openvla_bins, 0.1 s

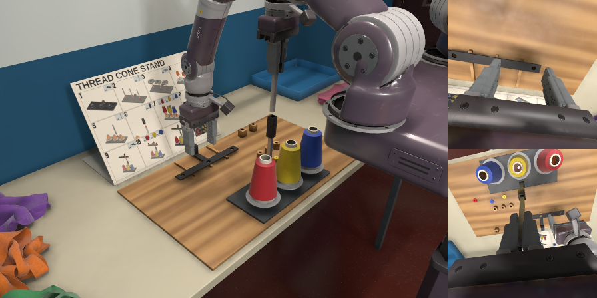R 123 -194 905, 0 85 53, -70 37 -60, 9. L -61 -13 1021, 0 85 52, -71 37 -60, 68. Base. Camera 656, 0 -85 -53

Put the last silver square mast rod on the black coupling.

128 129 129 128 128 128 0 128 128 128 128 128 128 185 128 128 128
